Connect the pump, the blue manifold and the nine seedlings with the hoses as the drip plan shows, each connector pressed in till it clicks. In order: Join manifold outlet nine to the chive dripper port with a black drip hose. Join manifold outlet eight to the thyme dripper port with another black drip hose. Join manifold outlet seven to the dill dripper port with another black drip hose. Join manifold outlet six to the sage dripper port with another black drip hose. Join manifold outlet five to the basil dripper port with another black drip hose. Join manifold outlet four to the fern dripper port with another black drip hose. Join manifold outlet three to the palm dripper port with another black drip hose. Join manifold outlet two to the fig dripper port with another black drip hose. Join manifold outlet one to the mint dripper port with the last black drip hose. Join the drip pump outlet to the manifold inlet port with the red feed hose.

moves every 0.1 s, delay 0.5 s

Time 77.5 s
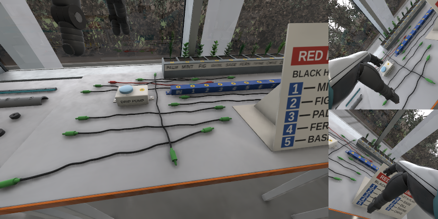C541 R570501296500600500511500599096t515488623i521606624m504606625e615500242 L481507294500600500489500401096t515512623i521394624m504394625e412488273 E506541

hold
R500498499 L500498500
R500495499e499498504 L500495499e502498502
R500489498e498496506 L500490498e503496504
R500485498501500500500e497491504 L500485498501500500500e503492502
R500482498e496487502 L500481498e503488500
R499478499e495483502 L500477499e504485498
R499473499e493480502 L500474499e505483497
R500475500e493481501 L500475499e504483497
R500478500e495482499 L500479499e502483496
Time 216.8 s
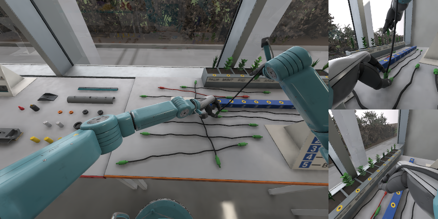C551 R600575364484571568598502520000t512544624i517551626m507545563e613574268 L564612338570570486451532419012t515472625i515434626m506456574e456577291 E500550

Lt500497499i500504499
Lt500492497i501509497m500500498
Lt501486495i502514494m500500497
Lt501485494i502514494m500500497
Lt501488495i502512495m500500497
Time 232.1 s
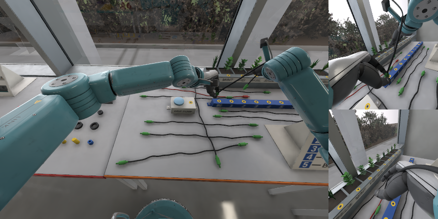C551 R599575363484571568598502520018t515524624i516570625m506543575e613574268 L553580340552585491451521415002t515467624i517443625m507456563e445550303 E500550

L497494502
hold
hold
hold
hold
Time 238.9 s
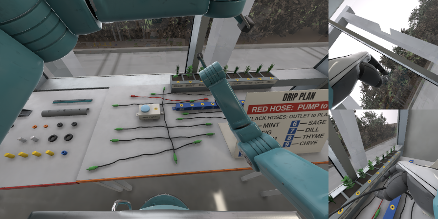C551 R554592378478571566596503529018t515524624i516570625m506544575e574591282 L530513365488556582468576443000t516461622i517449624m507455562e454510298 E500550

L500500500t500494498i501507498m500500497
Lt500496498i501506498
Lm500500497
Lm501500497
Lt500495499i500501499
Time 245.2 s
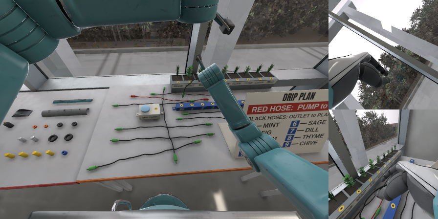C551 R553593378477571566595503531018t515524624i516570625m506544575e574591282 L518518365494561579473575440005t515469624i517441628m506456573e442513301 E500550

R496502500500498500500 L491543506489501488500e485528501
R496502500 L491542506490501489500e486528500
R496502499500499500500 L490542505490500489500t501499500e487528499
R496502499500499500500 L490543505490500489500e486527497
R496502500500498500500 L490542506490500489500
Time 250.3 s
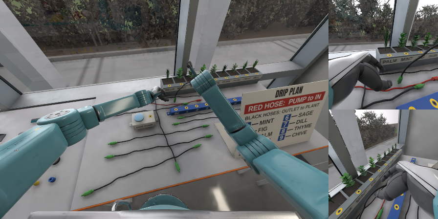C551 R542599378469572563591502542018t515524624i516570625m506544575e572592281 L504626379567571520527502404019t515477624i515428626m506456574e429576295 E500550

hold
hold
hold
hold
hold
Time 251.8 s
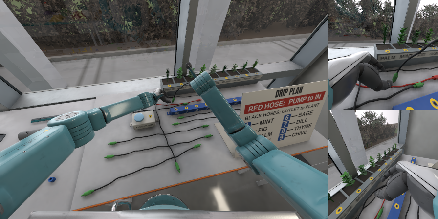C551 R542599378469572563591502542018t515524624i516570625m506544575e572593281 L506630380568571520528500404019t515477624i515428626m506456574e433577295 E500550

L511501502
L506500502
hold
hold
hold
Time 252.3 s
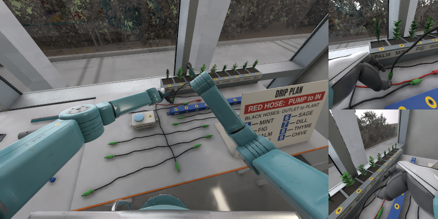C551 R542599378469572563591502542018t515524624i516570625m506544575e572593281 L511632380557581514529496404019t515477624i515428626m506456574e443572298 E500550

L500500500t500496500i500507499
hold
Lt500496500
Lt500496500i500504500
hold
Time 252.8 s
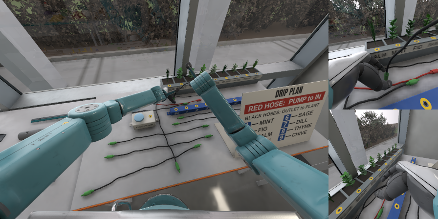C551 R542599378469572563591502542018t515524624i516570625m506544575e572593281 L514632381556582513529496404019t515477624i515428626m506456574e448571298 E500550

Lt499497500i500503500
Lt499496500i500504500
hold
Lt500496500i500504500
Lt501496500i501504500
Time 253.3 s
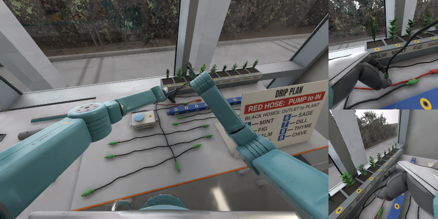C551 R542599378469572563591502542018t515524624i516570625m506544575e572593281 L514632381556582513529496404011t516472624i515435625m506456574e448571298 E500550

Li501504500
Lt500498499i500503499
Lt500494498i501507497m500500497
Lt500492497i501509496
Lm500500497
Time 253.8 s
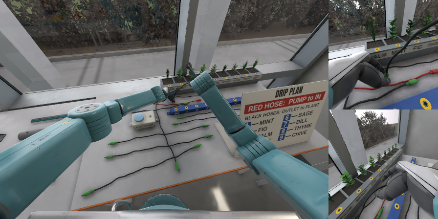C551 R542599378469572563591502542018t515524624i516570625m506544575e572593281 L514632381556582513529496404004t515468624i515440626m506456574e448571298 E500550

Lt501491497i501509497m500500497
Lm500500497
Lt501491498i501508498m500500497
Lm500500497
hold
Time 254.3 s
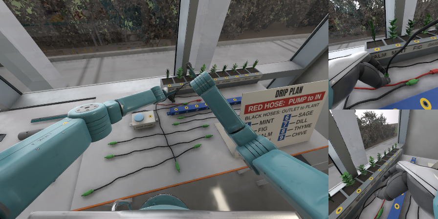C551 R542599378469572563591502542018t515524624i516570625m506544575e572593281 L514632381556582513529496404002t515467624i516442625m506456572e448571298 E500550

Lm500500497
hold
L498495500i502509497m500500497e495494503
L493486499
L488479497
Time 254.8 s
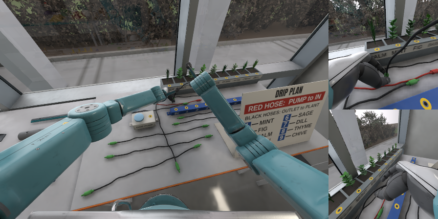C551 R542599378469572563591502542018t515524624i516570625m506544575e572593281 L514632381556582513529496404002t515466624i516442625m507456568e448571298 E500550

L485477496i501509497m500499498
L484478495500502499500
L481481493501505497500
L478483492501506495500
L477484491502506495500
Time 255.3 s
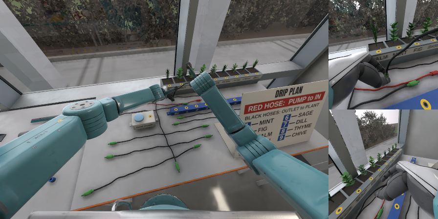C551 R542599378469572563590502542018t515524624i516570625m506544575e572593281 L512628380556582513529496404002t515466624i516442625m507456564e445570299 E500550

L478485490502506495500
L478486490502506495500e465492492
L477486490502506495500
R500500500 L477486491502507495500
L480488492501506495500
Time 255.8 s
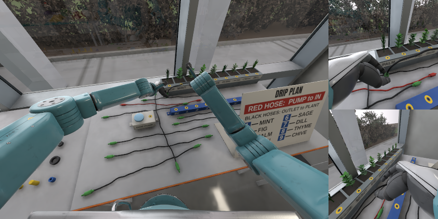C551 R542599378469572562590502543018t515523624i516570625m506544575e572593281 L503617377560579511523497403003t515466624i516442625m507455563e428566299 E500550

L484490493501505496500
L489493495501503497500
L494496498
hold
hold
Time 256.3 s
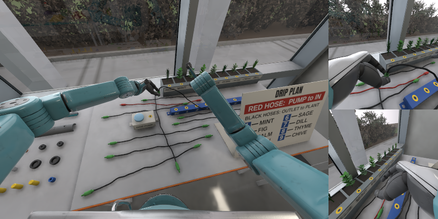C551 R542599378469572563590502542019t515523624i516570625m506544575e572593281 L491609372568573507512499401003t515466624i516442625m507455562e410563295 E500550

hold
hold
hold
hold
hold
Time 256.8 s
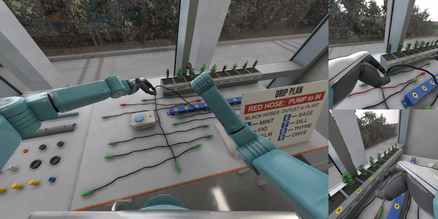C551 R542599378469572563591502542019t515523624i516570625m506544575e572593281 L487607370571571506508500400003t515466624i516442625m507455562e403561293 E500550

hold
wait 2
L493492492500501501500
L486483485
L483477482501501502500
L484476483501501503500e479482490
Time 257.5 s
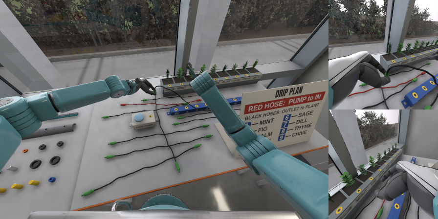C551 R542599378469572563591502542019t515523624i516570625m506544575e572593281 L487607370571571506508500400003t515466624i516442625m507455562e403561293 E500550

L485475484501502505500
L486474484501503507500
L490476487502504509500
L494477492502505511500
L499480496503506512500t502491497i501508497
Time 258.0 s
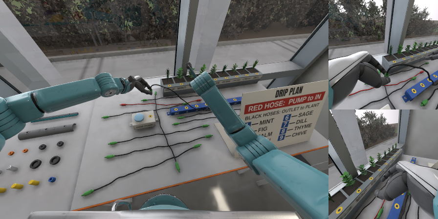C551 R542599378469572563590502543019t515523624i516570625m506544575e572593281 L482600364569572506507501400003t515466624i516442625m507455562e397558290 E500550

L502483499503506512500
L503483498503505512500
L502481497504505512500
L502479494504505512500
L501478492504505512500
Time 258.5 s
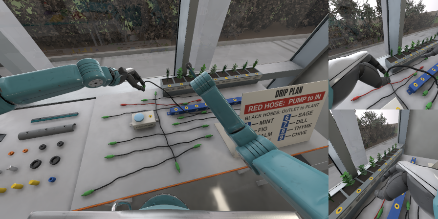C551 R542599378469572563591502542019t515523624i516570625m506544575e572593281 L475587358557582505500506400003t515466624i516442625m507455562e390547286 E500550

L500476490504504512500e504478502
L499474489505504512500e501476499
L498472487505504512500
L497471485505504512500
L497471483505504512500
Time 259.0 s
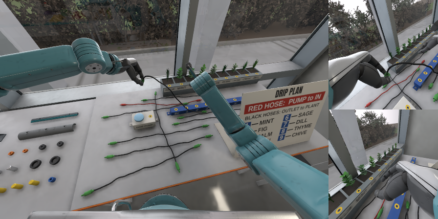C551 R542599378469572563591502542019t515523624i516570625m506544575e572593281 L476578356538592507489512401002t516466624i516442625m507455562e392539289 E500550

L497471483505503511500
L496471482504503510500
L496471482504503510500
L495471482505502510500
L496472482505502510500e503477493
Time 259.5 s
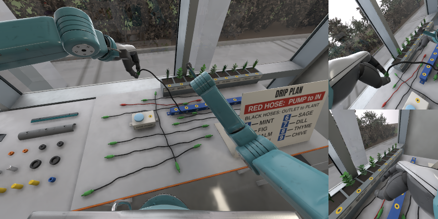C551 R542599378469572563591502542019t515523624i516570625m506544575e572593281 L474564349518597514478517404002t516466624i516442625m507455562e393528289 E500550

L496473482505502511500
L496473481505502511500
L496473480505502511500
L495473480506501511500
L495475480506500511500
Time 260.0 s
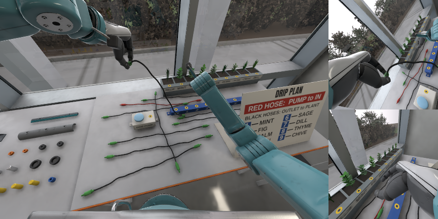C551 R542599378469572563591502542019t515523624i516570625m506544575e572593281 L471548340501597523470522407002t516466624i516442625m507455562e393518286 E500550

L495477480507499511500
L496478481507499511500
L497477483506498511500e510477490
L498475488505498509500
L499475493503499506500
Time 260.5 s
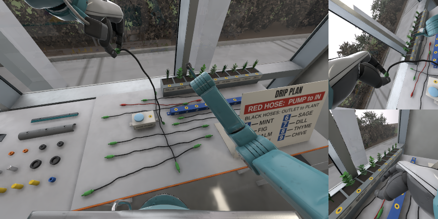C551 R542600378469572563591502542019t515523624i516570625m506544575e572593281 L468534330482593533463525411002t516466624i516442625m507455562e395507282 E500550

L499483498501500503500
hold
hold
hold
hold
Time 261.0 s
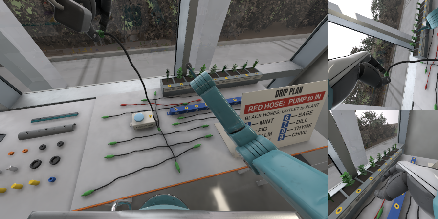C551 R542599378469572563591502542019t515523624i516570625m506544575e572593281 L465521322465584543460528413002t516466624i516442625m507455562e399496277 E500550

hold
Lt500491498
hold
hold
hold
